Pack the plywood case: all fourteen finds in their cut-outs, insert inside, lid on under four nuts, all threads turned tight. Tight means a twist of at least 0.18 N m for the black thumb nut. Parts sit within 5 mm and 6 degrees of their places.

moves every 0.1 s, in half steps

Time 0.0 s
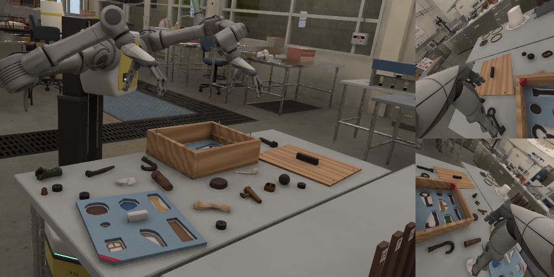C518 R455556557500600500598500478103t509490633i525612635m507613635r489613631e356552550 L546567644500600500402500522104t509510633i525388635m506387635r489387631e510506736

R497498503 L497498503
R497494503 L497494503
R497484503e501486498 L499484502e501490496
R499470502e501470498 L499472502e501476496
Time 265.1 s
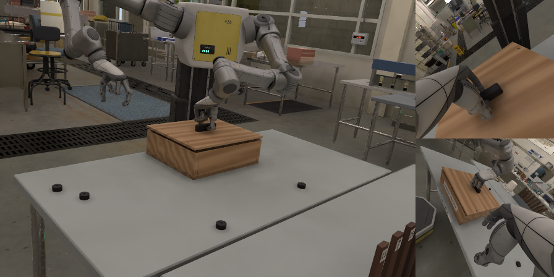C518 R423576595500600500597500475069t512508634i526593636m507594636r489544571e367474660 L510599607503600500568498427005t517464622i519435623m507451568r489453560e587547643

Lt502471486
Lt502471486
Lt502471486
Lt502471486
L501500503t502471486
L501504503t502471486
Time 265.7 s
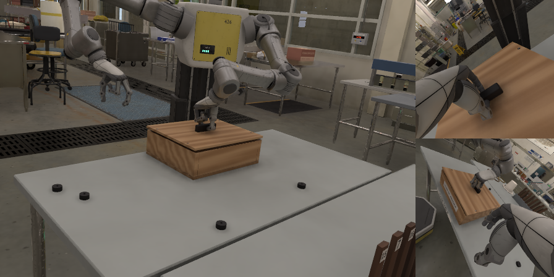C518 R423576595500600500597500475069t512508634i526593636m507594636r489544571e367474660 L510599607503600500568498427005t517464622i519435623m507451568r489453560e587547643

L501506503t502471486
L501506503t501478490i504520489
Lt500492497i501508497
Lt500501500i500500501
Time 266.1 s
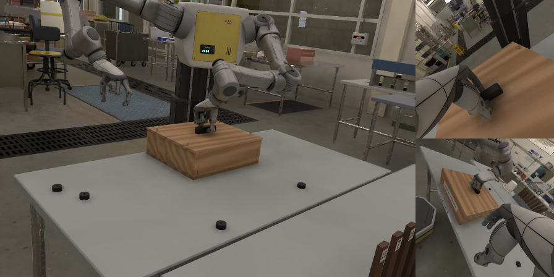C518 R423576595500600500597500475069t512508634i526593636m507594636r489544571e367474660 L510601607503600500568498427005t517465622i519435623m507451568r489453560e586548644

Li500499500
hold
Lt500500499i500499499
Lt499502499i499497499
Lt499507500i499493500m500501504r500501503
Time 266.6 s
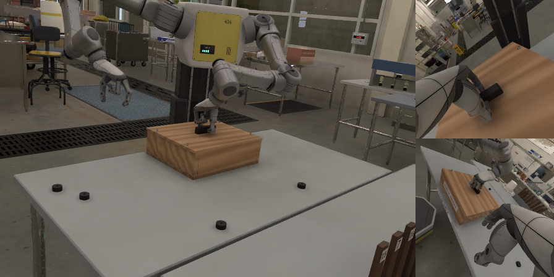C518 R423576595500600500597500475069t512508634i526593636m507594636r489544571e367474660 L510601607503600500568498427009t517467622i518432623m507451568r489453560e586548644

Lt499508500i499491500m500502507r500503506
Lt499505500i499494500m500502508r500503507
Lm500500507r500502507
Lm500500505
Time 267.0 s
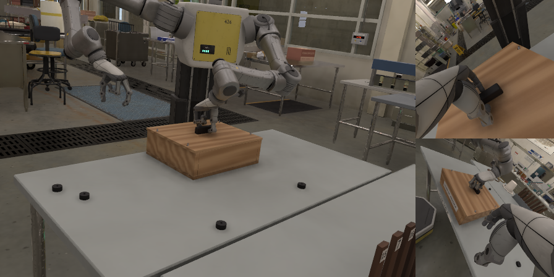C518 R423576595500600500597500475069t512508634i526593636m507594636r489544571e367474660 L509601607503600500568498427019t516474622i517424623m507453576r489456568e586548644

Lm500500504r500500503
Lm500500502r500500502
hold
hold
L501490503
